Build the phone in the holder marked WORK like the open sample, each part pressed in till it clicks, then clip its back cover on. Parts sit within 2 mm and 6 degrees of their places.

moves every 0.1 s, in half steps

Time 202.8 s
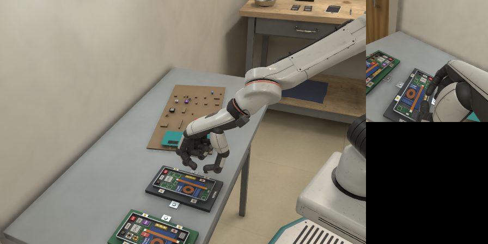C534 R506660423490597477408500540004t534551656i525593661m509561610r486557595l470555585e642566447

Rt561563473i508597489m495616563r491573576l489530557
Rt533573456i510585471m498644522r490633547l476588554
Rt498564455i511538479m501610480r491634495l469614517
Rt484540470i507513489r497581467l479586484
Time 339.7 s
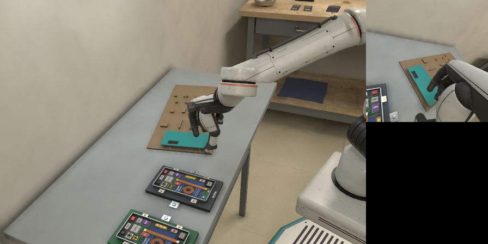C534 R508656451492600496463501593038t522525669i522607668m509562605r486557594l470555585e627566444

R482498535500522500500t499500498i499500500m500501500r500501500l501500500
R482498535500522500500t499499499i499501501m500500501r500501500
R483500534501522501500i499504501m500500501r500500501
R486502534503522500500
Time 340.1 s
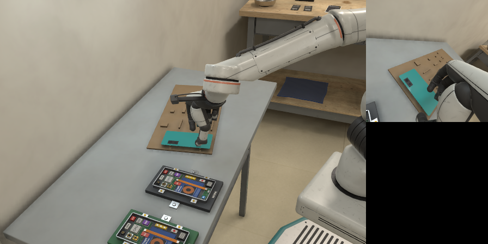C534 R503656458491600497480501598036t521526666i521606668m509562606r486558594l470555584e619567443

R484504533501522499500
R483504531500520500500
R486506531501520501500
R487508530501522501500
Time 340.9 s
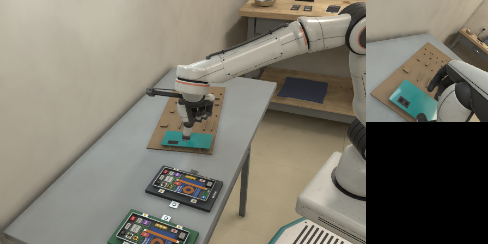C534 R496661472491600500513501599038t521525666i521607668m509562606r486557594l470555585e603572443

R497516511501512501500
R499514507500510500500
R500512506
R500512503
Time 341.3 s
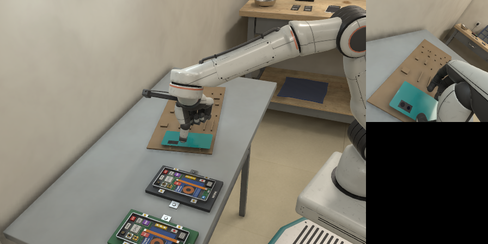C534 R495664474491600501520501598038t521525666i521607668m509562606r486557594l470555585e599573444

R503508500
hold
hold
hold
hold
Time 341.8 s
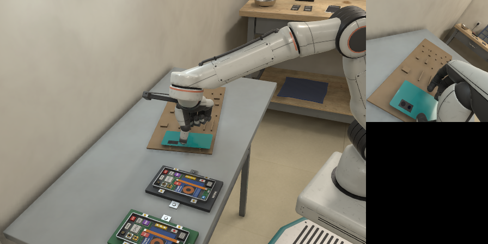C534 R495665474491600501520501598038t521525666i521607668m509562606r486557594l470555585e599573443

R501504501499500501500t500498504i500502505
R501510501496500501500t500498505
R503514503496500501500
R503510503t501500502
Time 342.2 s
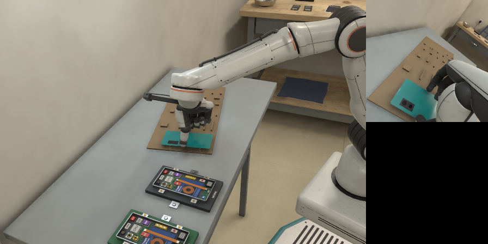C534 R495667474490600499520503598041t521523671i521610672m509562606r486557594l470555585e599573444

R503506500
R503504500
hold
Rt500499500i501500500
hold
Rt500498500
R503504500t499498500i500501500
hold
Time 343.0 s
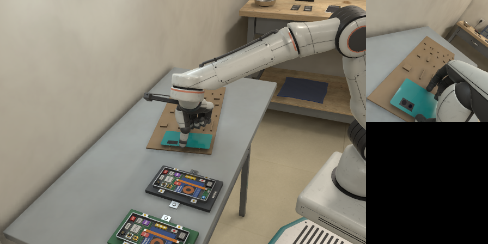C534 R495668474490599499520503598041t522523671i522610672m509562606r486557594l470555585e599573444

Rt499499500
Rt499500500
hold
Rt499501500
Ri499500500
Rt499502500
Rt500502500
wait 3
Rt501501497i501495493
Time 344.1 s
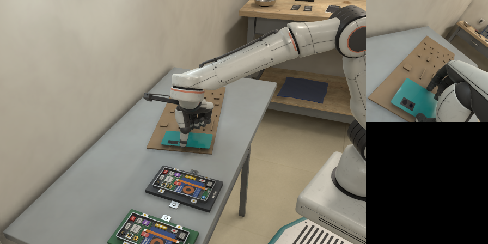C534 R495668474490599499520503598039t521526671i521611672m509562606r486557594l470555585e599573444

Rt501502496i501497500
Rt500503499i501495500m500500498r500500498l500500499
Rt500505500i501492501m500499495r500500496l500500496
R503502500t500507499i501491498r500500496l501500496
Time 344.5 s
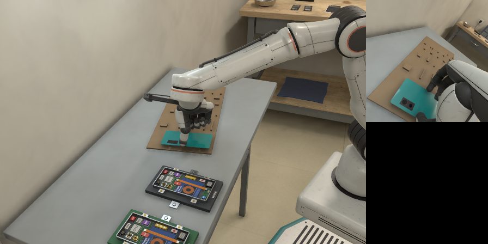C534 R495668474490599499520503598037t522527668i521608671m509562605r486557593l470555584e599573444

R503498500m500500495r500500496l501501496
R503490500m500500495r500500496l501501496
R503478500r500500496
R503470494500502500500i501493498m500500496r500501496l500501497
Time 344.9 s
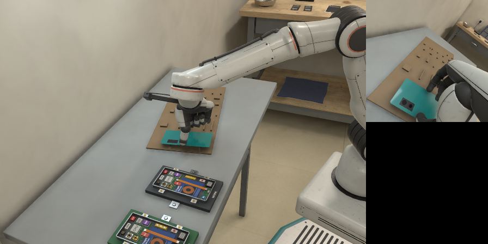C534 R495667474490600499520503598036t522526668i522607670m509561598r486557588l470556579e599573444

R501462476501504501500m500500496r500501496l500501497
R499458451501508501500
R499464425501510501500m500500496r499501496l500501497
R499474408501510501500
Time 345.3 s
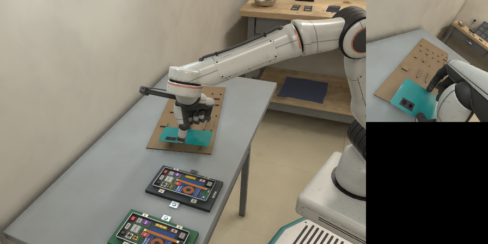C534 R495659466489599500524502597037t522526668i522607670m509561594r486558583l470557575e599573441

R499482397501512501500m500501497r499501497l500501498
R499490394501512501500
R499498394501512501500m500502498r500502498l500501499
R497504395500510500500
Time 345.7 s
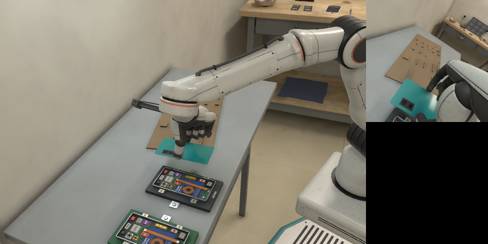C534 R494656444488599503533501595037t522526668i522607670m509562590r486558580l469558573e594576434

R497510404500510500500
R499516419499510501500
R500520438499508501500
R501522459499506501500
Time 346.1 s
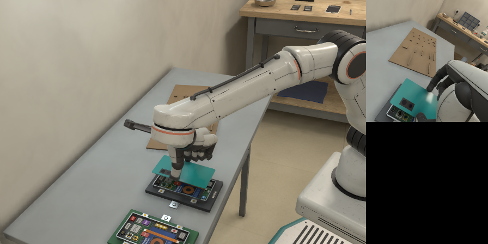C534 R493659424487599506541500591038t522526668i522607670m509564589r486560580l469559572e588582426

R501520482
R501514496
hold
hold
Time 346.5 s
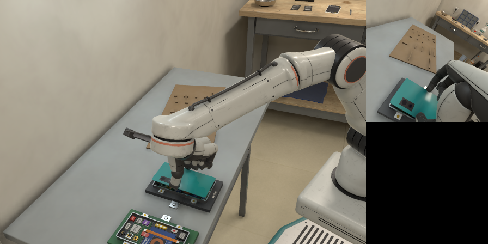C534 R493662421487599506542500591038t522526668i522607670m509564589r486560580l469559572e586583425

hold
R501504501499498496500
R501510501497496494500
R500514500497498494500
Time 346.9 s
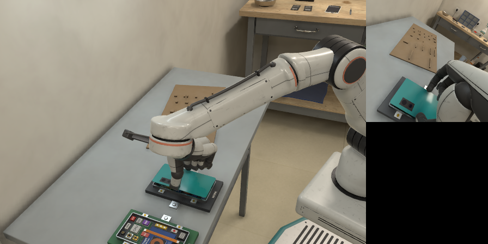C534 R493663421489599504541500591038t522526668i522607670m509564589r486560580l469559572e586583425

R503512500
R501508501500500500500
R501502501
hold
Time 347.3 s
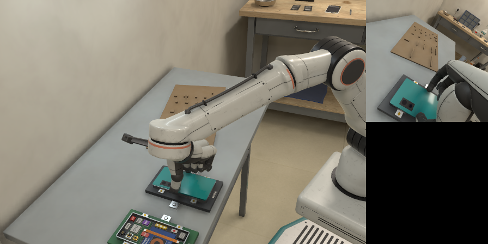C534 R493666421491599504540500591038t522526668i522607670m509564589r486560580l469559572e585584425

hold
Rt500504499i500496499
Rt500499500i500499500
Rt500499502i500501502
Rt500498504i500502504
Rt500499506i500503506
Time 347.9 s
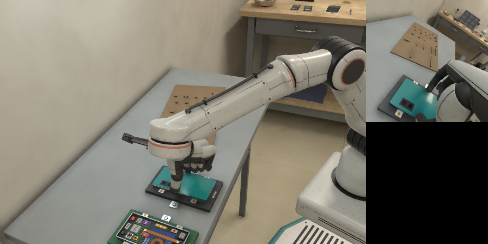C534 R493665421490599504541500591038t522526671i522607672m509564589r486560580l469559572e585584425

Rt500498505
Rt501497503i500505504
Rt503497501i500506502
R501506501t502497500i500507502
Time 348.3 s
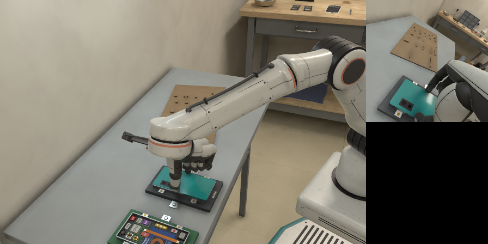C534 R493664421490599504541500591037t524527674i522606676m509564589r486560580l469559572e585584425

R501498501t501497499i500508501
R504492501500494500500t498498499i500508501
R508488503500486500500t499499500
R513482501500478500500t498498501i499499499m500499506r500500504l501498503
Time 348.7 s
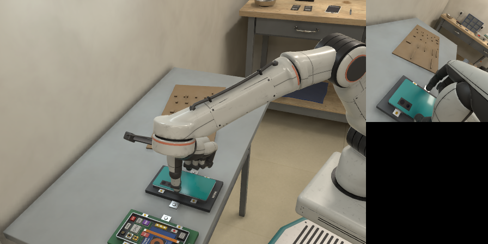C534 R494663421491600503534500594044t523524673i522614677m509564589r486560580l469559572e587582425

R518484501500470500500t499497502i500497499m500499508r500498505l501496505
R523486500500466500500i500498499m500499508r500497511l501497508
R524488501500466500500m500500509r500498508l500499504
R525488500500466500500m500500508r500499506l501500503
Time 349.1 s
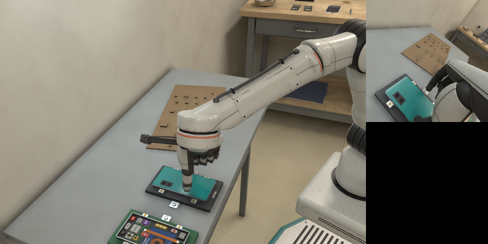C534 R499660421490600501509500600044t522521675i522612676m509562601r486557590l469556580e598576428

R525490500500466500500m500500506r500500503l501500502
R528492500500466500500t500499500r500500503
R530494501500466500500m500500501l500500503
R530494501500466500500
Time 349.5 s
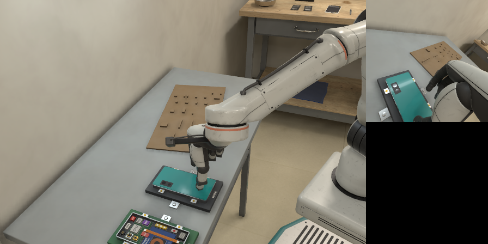C534 R504659421490600499486500599045t522521675i522612676m509562605r486557593l470556582e610570433

R528494500500466500500l500500503
R528496500500466500500t499500500
R533496501500466500500
R533496501500466500500
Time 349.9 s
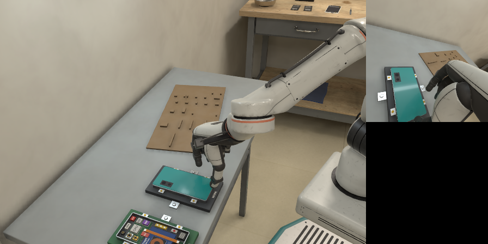C534 R510659420491600497461500592045t521521675i522612676m509562605r486557593l469555585e622567439

R533496501500466500500
R534498500500466500500
R535498501499466499500
R535498501499466499500
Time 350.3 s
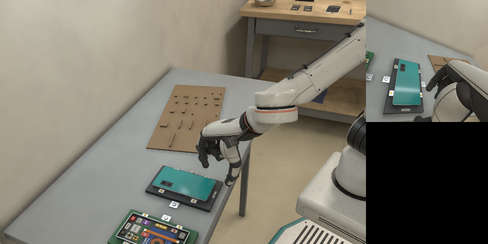C534 R518658420493600494435500576045t521521675i522612676m509562605r486557593l469556585e635566446

R535498501500468500500
R534498500499474501500
R527498501499482501500
R516498501500488500500
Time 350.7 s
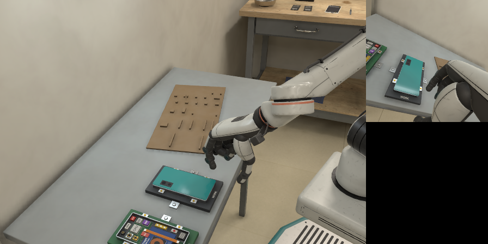C534 R524658420493600493423499563045t521521675i522612676m509562605r486557593l469556585e646567451

R507498501
hold
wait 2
Rt505503501i500505500m500499502
Rt541525498i501529498m499499522r500499507l501500502
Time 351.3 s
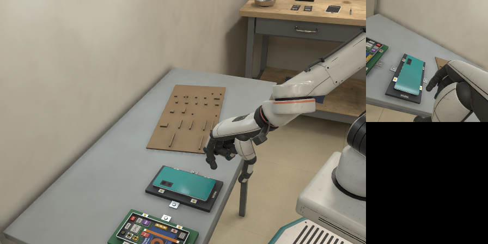C534 R524658420494600493422500562045t521521675i522612676m509562605r486557593l469556585e647567451

Rt571553482i507557488m496541565r497513549l499501523
Rt572580458i512575470m496616563r490573577l489531557
Rt533591440i512556469m498645521r489635546l476590552
Rt491578446i510530478m501609480r491627502l472610516
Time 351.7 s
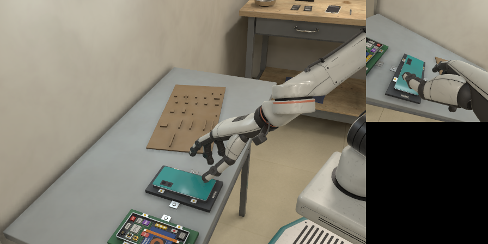C534 R524658420494600493422500563057t605599638i532689652m504665678r477624673l461586643e647567451

Rt477548466i505513488r498579468l481586480
Rt484518488i501500501m501508493l495535479
Rt494492507i491469525m499471518r501496503
Rt492469518i487422541m499404522r504431529l504472518
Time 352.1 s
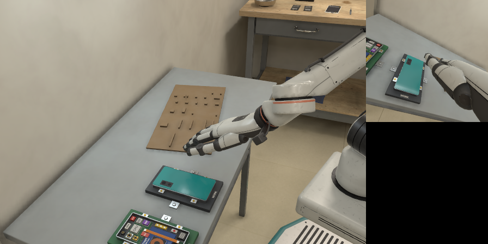C534 R524658420494600493422499563036t583646605i537698644m506709653r475702642l442670625e647567451

Rt476449519i489387531m502363476r509371501l516413516
Rt458437504i496402510m504389436r510373446l524390475
Rt460449491i500446497m504449434r506426430l520418446
Rt473467493l513470450
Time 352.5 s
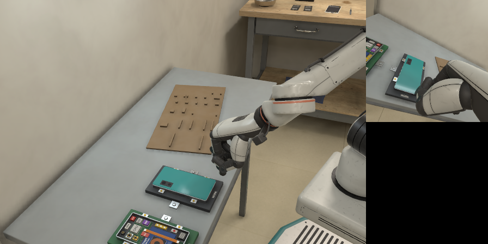C534 R525658420494600493422500563000t545579621i524575679m509563615r485558612l464558611e647567451

Rt489487497i500497499m500499490r501498487l505497479
Rt497497497r500500492l502499492
R496500501t496497497i501494498r500501493l500500494
R484500501499498501500t496497497l500501495
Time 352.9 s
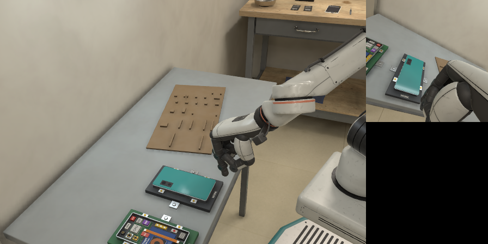C534 R524658420494600493422499563000t534566616i524572678m509562606r486556597l469554588e646567451

R470498501500494503500
R458496503501490504500i500498499
R441496503503488508500i500498500
R426496503501484513500i500498500
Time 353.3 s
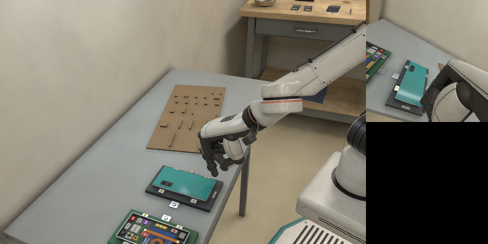C534 R514658420492599494418497557000t530563614i525567676m509562605r486557594l468555585e641566448

R422498504500480514500i500498500
R429506506500480514500i500501500
R445512504500484514500
R465520501500488511500
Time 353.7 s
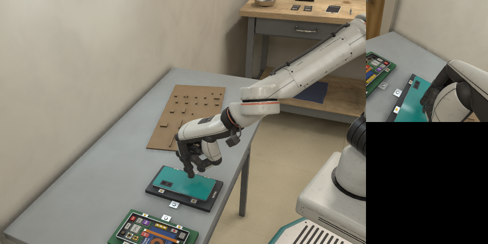C534 R500659421485599493412490546000t530563614i525566676m509562605r486557594l469555585e633566445

R483518503500492508500i500499500
R496514501i500500501
R501506501i500499500
hold
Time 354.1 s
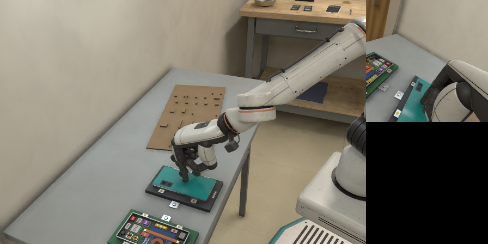C534 R496663421482598492410486542000t530563614i525568677m509562605r486557594l469555585e631566444

hold
hold
R503504500501500501500i500501500
R503508500
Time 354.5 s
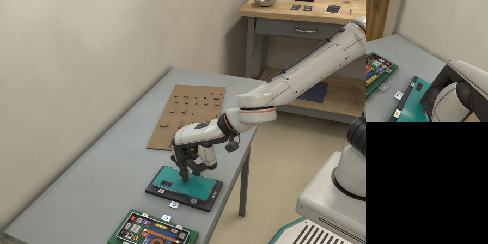C534 R496663421481598493410486542000t530563614i525567677m509562605r486557594l469555585e631566444

R503516500i500501500
R501524501
R503534500
R504544501i499503501
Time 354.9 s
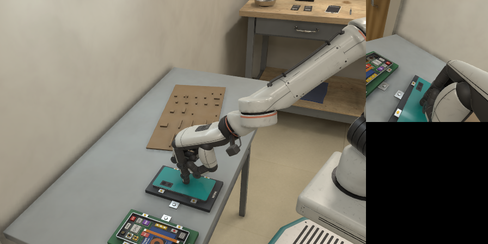C534 R496664421479598493410484542000t530562614i525564675m509562605r486557594l469555585e630566444

R504546501
R504542501
R504520501
R504498501i499505502
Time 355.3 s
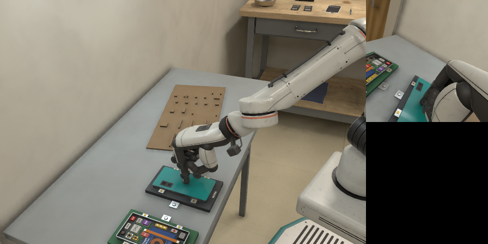C534 R496664421479598493410484541000t530562614i525564675m509562605r486557594l469555585e631566444

R503490500i499505502
R504488501i499506502
R517488500499504499500i500501500
R535490501499508496500i500499500
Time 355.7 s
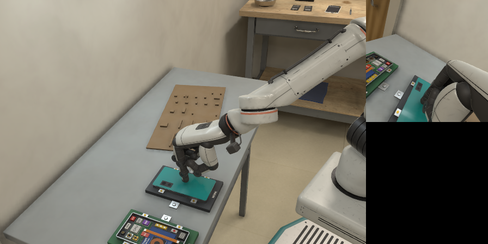C534 R496663421481598493410485542000t530563614i524570677m509562605r486557594l469555585e632566445

R561486499500514492500
R581482499499520487500
R589482499497524483500
R588482500496524482500
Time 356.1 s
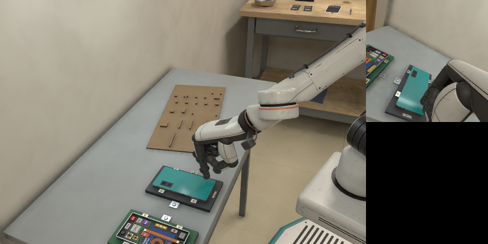C534 R513660420488599494417493555000t530563614i524568677m509562605r486557594l469555585e642566448

R569488499497518486500
R547496499499510490500
R524500501
hold
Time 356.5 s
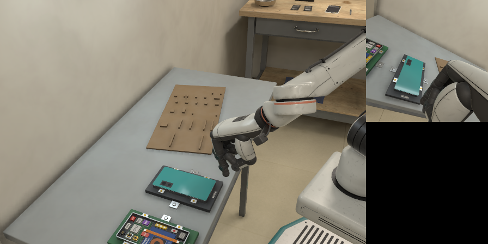C534 R524658420493600493422499562000t530563614i524568677m509562605r486557594l469555585e647567452

hold
hold
Rt500500503i500504501m500500501
Rt499499522i499520505m499501514r500499507l500499501
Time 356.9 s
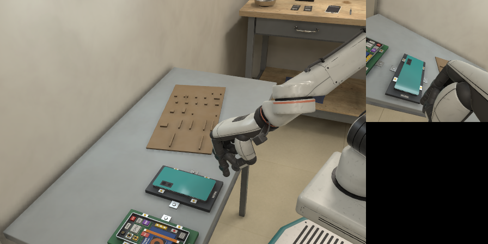C534 R524658420494600493422500562000t530563615i524569677m509562605r486557594l469555585e647567451

Rt496476553i500549506m498518547r499503536l501496520
Rt493436558i502562502m497558567r497540572l498514555
Rt493428538i504552497m498575556r497579570l493560566
Rt496448511i503529496m499560525r498580541l491592539
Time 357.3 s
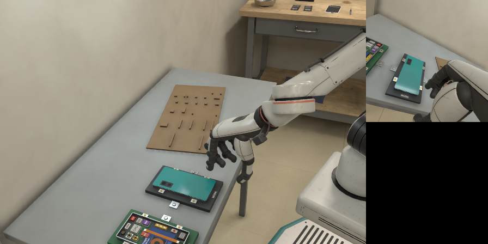C534 R524658420494600493422500562063t524524675i525622683m506595666r484573652l468556625e647567451

Rt499476497i504517496m500528503r500556508l494571509
Rt500491498i503510497m500517499r500522498l498537492
Rr500511498l500512495
Rl500507497
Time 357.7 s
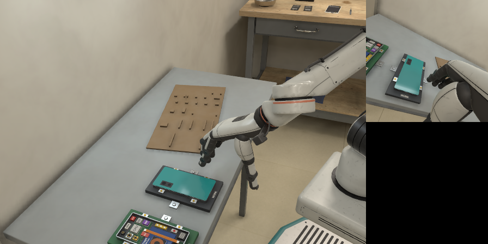C534 R524658420494600493422500562136t522485675i530646678m505647678r483647673l460644647e647567451

hold
R501494501
R501482501
R501466501
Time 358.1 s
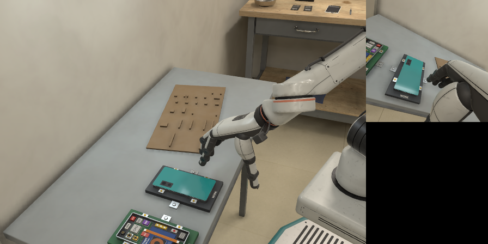C534 R524657420494600493422500562136t522484675i530645678m505649678r483649673l460645647e647567452

R501450501
R501438501
R501432501
R501442501
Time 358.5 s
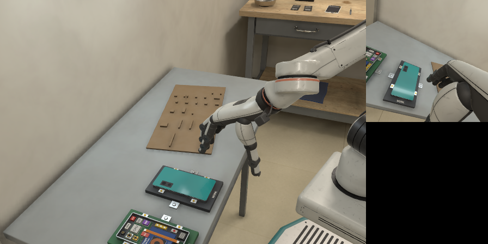C534 R525644420494600493422499562136t522484675i530645678m505649678r483649673l460645647e650568453

R500458500
R500476500
R501488501
hold
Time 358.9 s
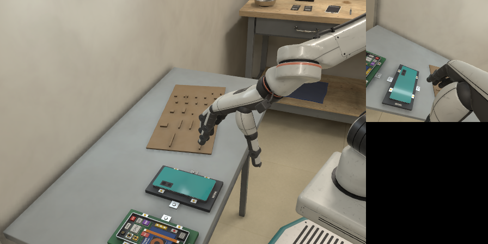C534 R524638420494600493422500562136t522484675i530645678m505649678r483649673l460645647e650568453

R501500501
hold
hold
hold
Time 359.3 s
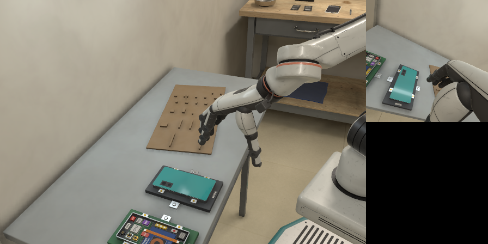C534 R525638420494600493422500562136t522484675i530645678m505649678r483649673l460645647e650568453

hold
hold
hold
hold
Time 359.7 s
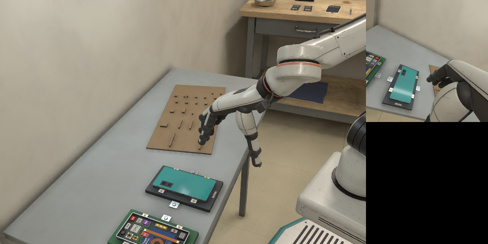C534 R525638420494600493422500562136t522484675i530645678m505649678r483649673l460645647e650568453

done
